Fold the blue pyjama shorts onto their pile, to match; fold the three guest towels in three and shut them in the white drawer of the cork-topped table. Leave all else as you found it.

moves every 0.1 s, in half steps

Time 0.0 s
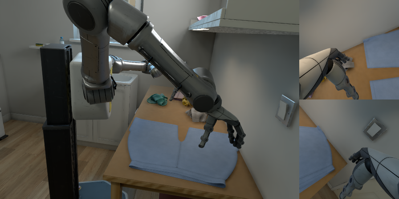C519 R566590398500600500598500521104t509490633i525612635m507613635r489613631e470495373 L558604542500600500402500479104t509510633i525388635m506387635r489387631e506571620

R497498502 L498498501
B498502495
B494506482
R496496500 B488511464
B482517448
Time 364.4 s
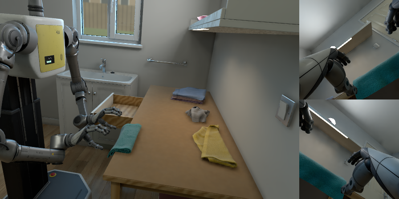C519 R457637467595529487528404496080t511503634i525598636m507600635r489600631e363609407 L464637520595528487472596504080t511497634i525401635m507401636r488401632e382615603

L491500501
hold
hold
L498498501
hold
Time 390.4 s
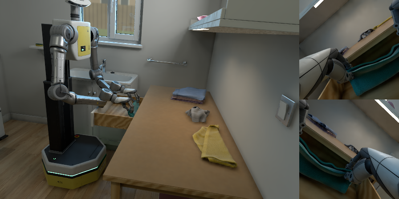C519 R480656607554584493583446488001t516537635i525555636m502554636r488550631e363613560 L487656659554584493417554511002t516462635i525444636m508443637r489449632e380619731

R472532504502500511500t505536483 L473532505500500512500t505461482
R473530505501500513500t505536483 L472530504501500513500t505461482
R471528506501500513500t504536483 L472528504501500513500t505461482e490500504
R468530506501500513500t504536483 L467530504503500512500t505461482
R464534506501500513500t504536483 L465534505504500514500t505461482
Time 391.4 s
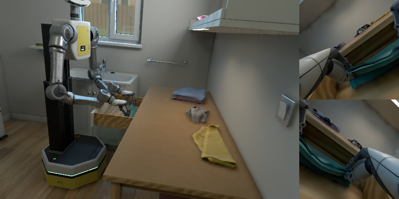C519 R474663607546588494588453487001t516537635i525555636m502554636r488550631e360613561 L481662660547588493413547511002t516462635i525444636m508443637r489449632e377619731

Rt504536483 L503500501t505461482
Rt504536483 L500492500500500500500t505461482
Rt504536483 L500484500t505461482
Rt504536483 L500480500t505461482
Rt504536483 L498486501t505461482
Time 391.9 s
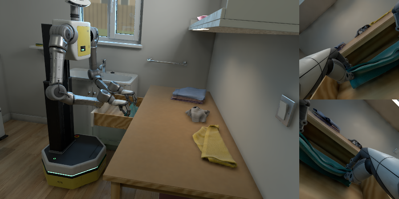C519 R474663608546589494588454487001t516537635i525555636m502554636r488550631e360614561 L481660660546588493412547511002t516462635i525444636m508443637r489449632e377619731

Rt504536483 Lt505461482
Rt504536483 Lt505461482
Rt504536483 Lt505461482
Rt504536483 L498498501t505461482
Rt504536483 Lt505461482
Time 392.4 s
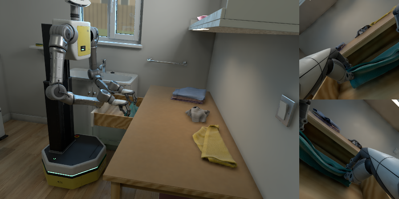C519 R474663607546589494588454487001t516537635i525555636m502554636r488550631e360613561 L481659660546588493412547511002t516462635i525444636m508443637r489449632e377619731

Rt504536483 Lt505461482
Rt504536483 Lt505461482
Rt504536483 Lt505461482
R500498500499500503500t504536483 L500500500500500504500t505461482
R500496500501500506500t504536483 L500498500500500507500t505461482
R500492500502500511500t504536483 L500496500500500512500t505461482
R500492500502500515500t504536483 L500496500502500515500t505461482
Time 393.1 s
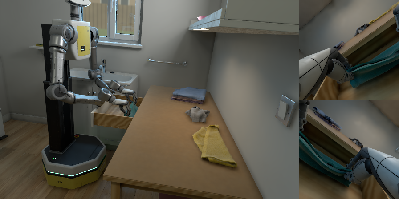C519 R474662607541591495590459487001t516537635i525555636m502554636r488550631e361613561 L481659660541591493410542511002t516462635i525444636m508443637r489449632e378619731

R501490502502500518500t504536483 L501496502504500518500t505461482
R503492501502500518500t504536483 L500496500504500518500t505461482
R502492499502500518500t504536484 L500496500504500518500t505461482
R500490500502500518500t504536484 L500496500502500518500t505461482
R501490502502500518500t504536483 L501496502502500518500t505461482
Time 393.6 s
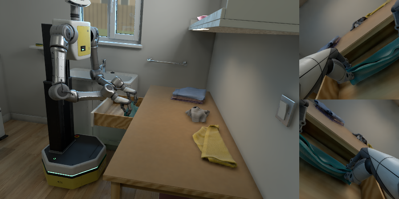C519 R474660607526596497595473487001t516537635i525555636m502554636r488550631e366612558 L481659660526596496404526513002t516462635i525444636m508443637r489449632e383619730

R499490503502500518500t504536483 L501494502503500517500t505461482
R501490502502500518500t504536483 L501496502504500518500t505461482
R500490500502500518500t504536484 L500496500504500518500t505461482
R500492500502500515500t504536484 L500496500502500515500t505461482
R500494500500500512500t504536483 L498496501502500511500t505461482
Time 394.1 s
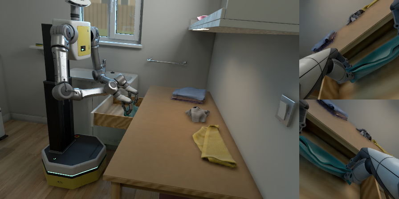C519 R473659607512599499598488486000t516537635i525555636m502554636r488550631e372610557 L481659660512599498402512513002t516462635i525445636m508443637r489449632e389619728

Rt504536483 L498498501t505461482
Rt504536483 L498498501499500503500t505461482
Rt504536483 Lt505461482
Rt504536483 Lt505461482
Rt504536483 Lt505461482
Rt504536483 Lt505461482
Rt504536483 Lt505461482
Rt504536483 L501498502t505461482
Rt504536483 Lt505461482
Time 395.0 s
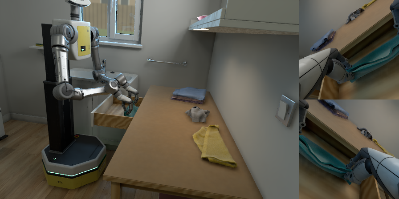C519 R473659607511599498598489486000t516537635i525555636m502554636r488550631e374610557 L481658660510599498401510513002t516462635i525445636m508444637r489449632e390619728

Rt504536483 Lt505461482
Rt504536483 Lt505461482
Rt504536483 Lt505461482
Rt504536483 Lt505461482
Rt504536483 Lt505461482
Rt504536483 Lt505461482
Rt504536483 Lt505461482
Rt504536483 Lt505461482
Rt504536483 Lt505461482
Rt504536483 Lt505461482
R498500501t504536483 L498500501t505461482
Rt504536483e503490498 Lt505461482e504492502
Rt504536483e503484501 Lt505461482e503482501
Rt504536483e500476504 L498500501t505461482e500474500
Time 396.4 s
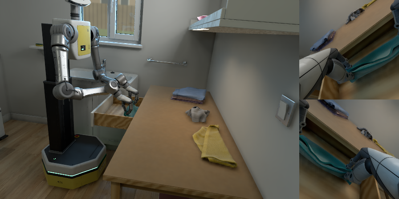C519 R473659607511599498598489486000t516537635i525555636m502554636r488550631e374608557 L481658660510599498401510514002t516462635i525445636m508443637r489449632e390617728

Rt504536483e498474508 Lt505461482e498470497
R498500501t504536483e496470509 Lt505461482e498466497
Rt504536483e497466511 Lt505461482e500462496
Rt504536483e499464513 Lt505461482e500458496
Rt504536483e499462513 Lt505461482e499456494
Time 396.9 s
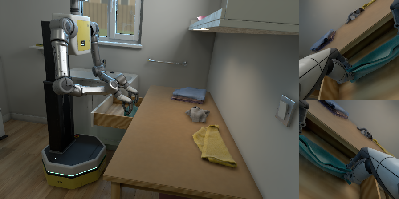C519 R474659608511599498598489486000t516537635i525555636m502554636r488550631e373601559 L481659660510599498401510513002t516462635i525445636m508443637r489449632e389608727

Rt504536483e497462514 Lt505461482e500456493
Rt504536483e500464514 Lt505461482e500458493
R498498501t504536483e500466514 Lt505461482e502462492
Rt504536483e500470512 Lt505461482e502466492
R498496501t504536483e502474511 L500496500t505461482e502470492
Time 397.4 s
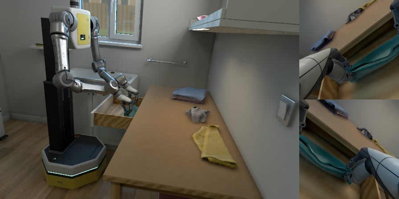C519 R474659608511599498598489486000t516537635i525555636m502554636r488550631e373592563 L481659660510599498401510514002t516462635i525445636m508443637r489449632e389598726

Rt504536483e503478508 Lt505461482e503476493
Rt504536483 L498496501t505461482
Rt504536483e502492503 Lt505461482e502490499
Rt504536483 Lt505461482
Rt504536483 Lt505461482
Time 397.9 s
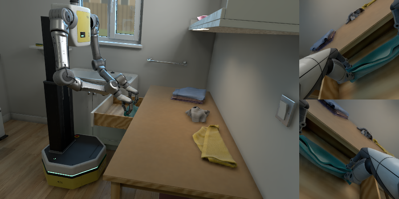C519 R473659608511599498598489486000t516537635i525555636m502554636r488550631e373588564 L481658660510599498401510513002t516462635i525445636m508443637r489449632e389594725

Rt504536483 Lt505461482
Rt504536483 Lt505461482
Rt504536483 Lt505461482
Rt504536483 Lt505461482
Rt504536483 Lt505461482
Rt504536483 Lt505461482
Rt504536483 Lt505461482
Rt504536483 Lt505461482
Rt504536483 Lt505461482
Rt504536483 Lt505461482
Rt504536483 Lt505461482
Rt504536483 Lt505461482
Rt504536483 Lt505461482
Rt504536483 Lt505461482
Rt504536483 Lt505461482
Rt504536483 Lt505461482
Rt504536483 Lt505461482
Rt504536483 Lt505461482
Rt504536483 Lt505461482
Rt504536483 Lt505461482
Rt504536483 Lt505461482
Rt504536483 Lt505461482
Rt504536483 Lt505461482
Rt504536483 Lt505461482
Rt504536483 Lt505461482
Rt504536483 Lt505461482
Rt504536483 Lt505461482
Rt504536483 Lt505461482
Rt504536483 Lt505461482
Rt504536483 Lt505461482
Rt504536483 Lt505461482
Rt504536483 Lt505461482
Rt504536483 L498500501t505461482
R496502500501500502500t504536483 L496502500t505461482e510498505
R494506501t504536483 L494506501501500502500t505461482e516496511
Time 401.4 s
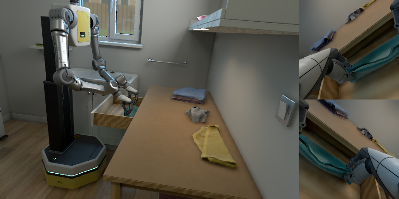C519 R473659608510599499599490486000t516537635i525555636m502554636r488550631e373588564 L481659660510599498401510513002t516462635i525445636m508443637r489449632e389594725

R491510501500500504500t504536483 L492510503502500503500t505461482e519496512
R492512503501500506500t504536483 L491512501500500504500t505461482e514498508
R491512501501500506500t504536483 L488514500500500504500t505461482e509498504
R489512502500500504500t504536484 L489514502501500506500t505461482e504500500
R489512502500500504500t504536484 L489514502501500506500t505461482
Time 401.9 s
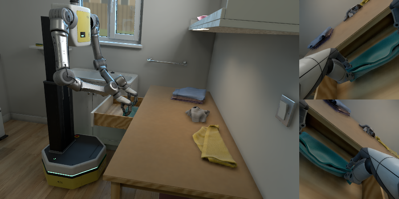C519 R471663608506600499599494486000t516537635i525555636m502554636r488550631e373588564 L478663661506600500401506514002t516462635i525445636m508443637r489449632e391594727

R489514502500500504500t504536483 L489512502500500504500t505461482
R489512502500500504500t504536483 L488512503499500503500t505461482
R487512501t504536483 L487512501499500503500t505461482
R487512501501500502500t504536483 L487512501t505461482
R487512501t504536483 L487512501t505461482
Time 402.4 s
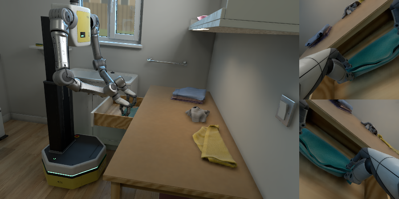C519 R468666608503600500599497487000t516537635i525555636m502554636r488550631e372589565 L476666661504600500401504513002t516462635i525445636m508444637r489449632e390594726

R488512503t504536483 L486514504t505461482
R486512504t504536483 L485514502t505461482
R485512502t504536483 L487512501t505461482
R487512501t504536483 L487510501t505461482
R489508502t504536483 L489508502t505461482
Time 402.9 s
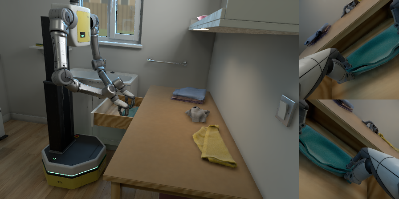C519 R465670609503600500599497486000t516538635i525555636m502554636r488550631e369590566 L472670661504600500401504513002t516462635i525445636m508444637r489449632e388594726

R492504503t504536483 L492506503t505461482
Rt504536483 Lt505461482
Rt504536483 Lt505461482
Rt504536483 Lt505461482
Rt504536483 Lt505461482
Rt504534485i496482492m504488494r500503501 Lt505463483i496518492m498512493r500498500
R496498500t502519492i498495497m504499497r500512502 L494498501t502479492i499505497m499501497r500492500
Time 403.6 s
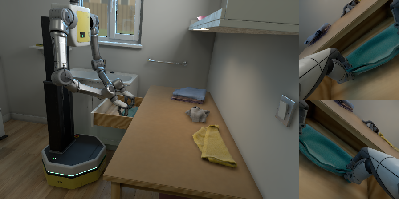C519 R464670609503600500599497486001t516538634i524555636m508555637r488552631e369590567 L472670662504600500401504513002t516462635i526444636m507443637r489448632e387594726

R491498501t499497499i501513500m502512499r500521501 L491496501t499503498i500486501m499488500r500481501
R491498501t498485500i501519500m499521499r500523501 L491496501t498515499i501480500m499485499r500478501
R492496503t497482501i500520499m499518499r500513499 L491496501501502502500t497517499i499480499m500481499r500486500
R492496503498500501500i500513499m499513499r500508499 L492496503t498513500m500487499r500491499
R491496501t499496500i500505499m500504499 L494496501t499504500i499496500m500495500r500495499
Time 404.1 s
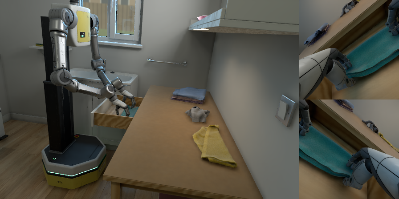C519 R463670609503600500599497486041t514522634i525579635m506578635r488577631e367590566 L470670662503600500401503514041t514478634i525421635m506421635r489424632e386594727

R491496501t500501500i501500500 L492496503
R491496501501500502500i500499500 L491496501t500499500i500501500m500501500
R492498503 L491496501t500499500
R492498503 L492496503
R492496503 L492496503499500503500
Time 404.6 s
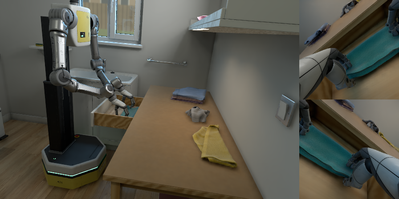C519 R461669609502600500599498486039t514523634i525578635m507578635r488579631e366590566 L468669662503600500401503514039t514477634i525422635m506422635r489421631e384594728

R493494500 L492498503
R493496500 L491498501
R493498500 L492498503
hold
L498498501
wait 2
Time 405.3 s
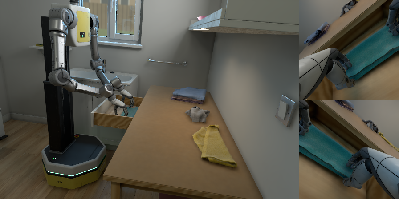C519 R460669609502600500599498486039t514523634i525578635m507578635r488579631e365590566 L467669662502600500401502514039t514477634i525422635m506422635r489421631e384594728

R490496504499500503500 L491496501
R482492504e496496493 L482494502501498502500
R476486503499500503500e491496489 L476488503
R476482503e488496489 L476482503
R479476504 L479474504501500502500
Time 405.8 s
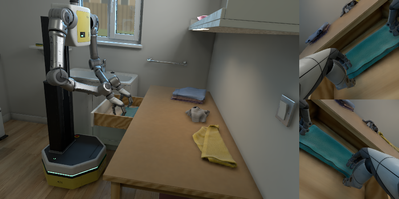C519 R455666610500600500599500486039t514523634i525578635m507578635r488579631e363589564 L462666663501600500401501513039t514477634i525422635m506422635r489421631e380594729

R484468505 L483468503e495498515
R489462502 L491462501
R494460501 L494460501
R497460502 L496460500
R498460501 L496462500
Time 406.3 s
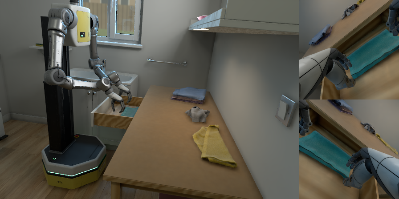C519 R453657611500600500599500486039t514523634i525578635m507578635r488579631e360588561 L460657663500600500401500513039t514477634i525422635m506422635r489421631e379594732

R498462501 L498462501
R500462500 L500462500
R500462500e509494487 L500462500
R503462501 L502462499
R503464501 L503462501
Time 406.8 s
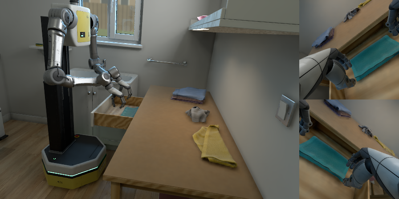C519 R454647610500600500599500486039t514523634i525578635m507578635r488579631e361587558 L461647663500600501401500513039t514477634i525422635m506422635r489421631e378594733

R503462501 L504462500e512498504
R504460500 L504462500e513498506
R507462500 L504462500
R507464500 L507462500
R509462499 L509462499
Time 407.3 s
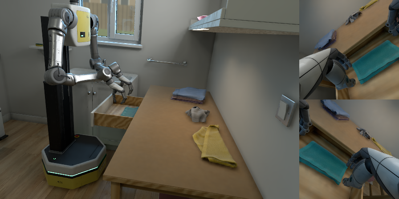C519 R455638610500600500599500486039t514523634i525578635m507578635r488579631e363586556 L463638663500600501401500513039t514477634i525422635m506422635r489421631e381594734

R509462499 L511462498
R512464500 L511464498
R510468501 L511470498
R509476499e520496494 L507478500
R503486501 L503486501
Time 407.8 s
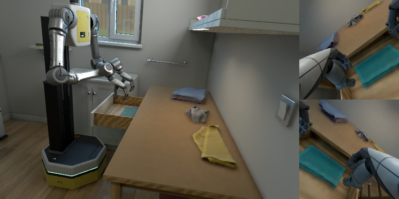C519 R458630610500600500599500486039t514523634i525578635m507578635r488579631e366585555 L465631662500600501401500513039t514477634i525422635m506422635r489421631e384594732

hold
R498498501
hold
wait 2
R505482490503500498500t500498499i500502500m500502500r500502500 L508482495499500498500t500502500i500498500m500498500r500498500
R510462475508498495500 L520464487
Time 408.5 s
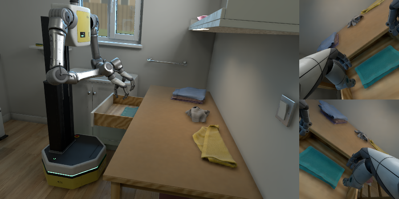C519 R459628609501600501599499486041t514523634i525579635m507579635r488580631e367585554 L467628661501600500401501513041t514478634i525421635m506421635r489420631e385594732

R518438458514494492500t500498500 L536444478498500497500r500498500e547498477
R524426447517494489500 L546432471500500496500e564494474
R525422442519494488500 L551434465499500494500e585486482
R520428442520494490500 L553446464e586482484
R514436444522496491500 L557466467500500496500e572484476
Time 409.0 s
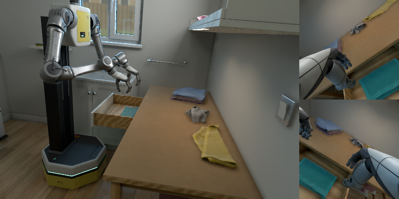C519 R465610595509598517599492491043t514521634i525580635m507580635r488581631e365575539 L479614653504600499401504513043t514479634i525420635m506420635r488419631e401592727

R513442445525502491500 L558482464498500497500e571480477
R508448445526508493500 L557494462498498497500e575476484
R508450445528512496500 L559496463500498496500e572474479
R509454447531514497500 L561498462500498496500e572470479
R509456447531514497500 L563498461498498497500e573466478
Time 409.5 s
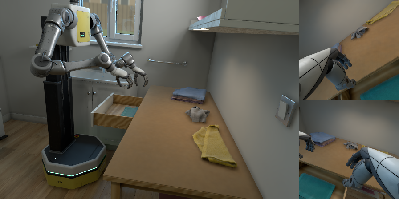C519 R469598582516590540598491481043t514521634i525580635m507580635r488581631e358565527 L495613643507600499401507512043t514479634i525420635m506420635r488419631e419586721

R507460446531514497500 L564500460498498497500e577458480
R505462447531514497500 L564500460498498497500e569460471
R503466448531514497500 L566502459e556464458
R501470450531514497500 L568502458498498497500e544468446
R497476450530514495500 L569504456498496497500e541468441
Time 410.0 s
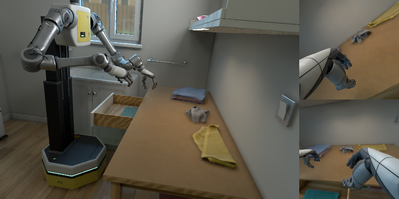C519 R470589569524575561595496468043t514521634i525580635m507580635r488581631e350556521 L513614632509600499401509510043t514479634i525420635m506420635r488419631e435576712

R496480453528512496500 L567504456
R494486461524510497500 L555504463500498496500
R496490472518508498500 L541502475
R495496489 L521502489
R497496499503502501500 L506500499
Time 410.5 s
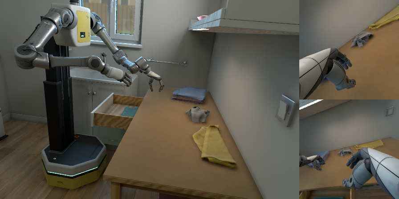C519 R470586561529564571592501461043t514521634i525580635m507580635r488581631e344552518 L524615624510599499401510508043t514479634i525420635m506420635r488419631e442570700

hold
L497498502
hold
hold
hold
L497498502
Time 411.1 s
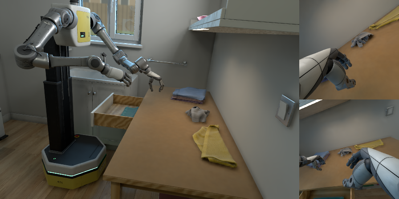C519 R470586562529564571592501461043t514521634i525580635m507580635r488581631e344552518 L524615624510599499401511508043t514479634i525420635m506420635r488419631e442570700

hold
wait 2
B500498500
B500494500
B501486500
B502478501
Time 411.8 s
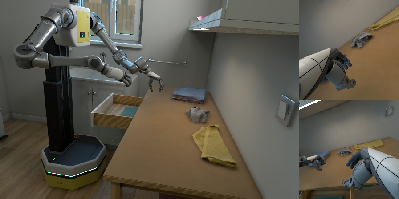C519 R470586560529564571592501461043t514521634i525580635m507580635r488581631e344552516 L524615622510599499401511508043t514479634i525420635m506420635r488419631e442570697

B503471501
B503464501
B504457500
B504452501
B505447501
